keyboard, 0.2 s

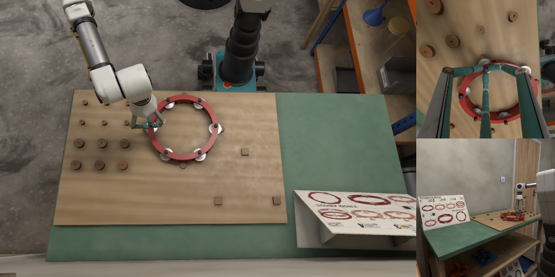R -151 958 387, 0 100 0, 75 0 66, 14, tips 0 -13 199, 12 7 199, -11 6 200. Base. Camera 1020, 5 94 33, 100 -6 0

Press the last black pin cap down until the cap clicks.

> r3 z2 middle -1 1 0
